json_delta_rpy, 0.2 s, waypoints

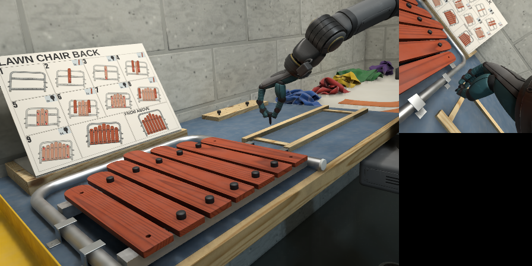R 299 418 103, 11 2 -99, 98 16 11, 8, tips 13 30 104, 20 50 105, 5 51 105. Base. Camera -163 1063 289, 72 -64 -27, -68 -73 -10

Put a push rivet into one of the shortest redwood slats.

{"arm": {"position": {"x": -57.3, "y": 48.7, "z": -1.7}, "rotation": {"roll": -0.1, "pitch": 0.0, "yaw": 3.5}, "grip": 0.00, "thumb": {"thumb_x": 1.1, "thumb_y": 9.2, "thumb_z": -2.9}, "index": {"index_x": -1.6, "index_y": -4.4, "index_z": -1.7}, "middle": {"middle_x": -0.2, "middle_y": -4.7, "middle_z": -1.9}}, "base": {"forward": 0.0, "left": -0.2, "turn_left": 0.0}}
